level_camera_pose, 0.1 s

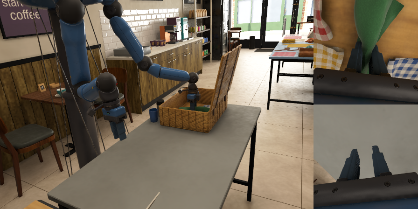R -182 441 867, 12 99 -8, -70 14 70, 29. L 203 612 1510, 0 100 1, 49 -1 87, 19. Base. Camera 1451, -3 34 94, 100 7 0
R454610467512599492430514570029 L551653627500600501549499587019 B500500500

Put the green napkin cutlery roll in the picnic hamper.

L550655626500600500549500587012
